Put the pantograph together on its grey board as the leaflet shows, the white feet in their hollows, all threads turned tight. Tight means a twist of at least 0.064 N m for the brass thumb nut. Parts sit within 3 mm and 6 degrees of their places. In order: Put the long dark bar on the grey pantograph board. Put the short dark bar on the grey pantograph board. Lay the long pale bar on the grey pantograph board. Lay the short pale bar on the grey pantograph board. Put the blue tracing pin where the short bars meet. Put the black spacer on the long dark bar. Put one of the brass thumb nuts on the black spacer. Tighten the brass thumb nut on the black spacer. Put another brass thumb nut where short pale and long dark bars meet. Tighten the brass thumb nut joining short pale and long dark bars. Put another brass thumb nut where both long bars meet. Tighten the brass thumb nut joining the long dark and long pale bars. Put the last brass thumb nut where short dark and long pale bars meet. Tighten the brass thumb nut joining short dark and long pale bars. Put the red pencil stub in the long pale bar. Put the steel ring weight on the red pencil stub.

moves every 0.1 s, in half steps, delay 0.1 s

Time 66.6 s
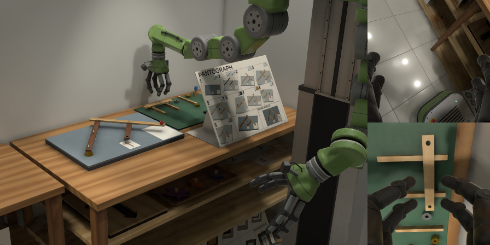C522 R473682790500600500433500575033t518475646i518525647m482525647r482475647e521617730 L552669527433573513484469594126t518574647i518426647m482426647r482574647e625650584

R502516502
R502528502
R502534500
R504534500
R502528500
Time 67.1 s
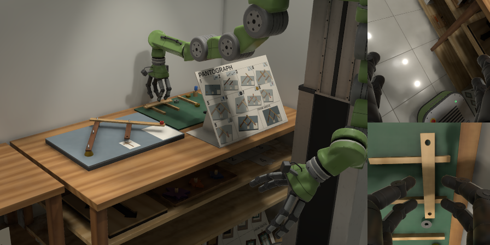C522 R473689790500600500433500575033t518475646i518525647m482525647r482475647e521617731 L552669527433573513484469594126t518574647i518426647m482426647r482574647e625650584

R502526500
R502520500
R504516500
R502508500
hold
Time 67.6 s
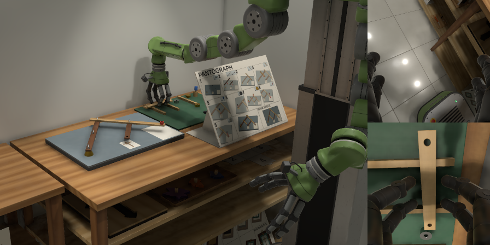C522 R473695791500600500433500575033t518475646i518525647m482525647r482475647e520617732 L552669527433573513484469594126t518574647i518426647m482426647r482574647e625650584

R502500498
Rt500503500i500497500m500497500r500503500
Rt500505500i500494500m500495500r500505500
Rr500505500
Rt500505500i500494500m500495500r500505500
Rt500505500i500494500m500495500r500505500
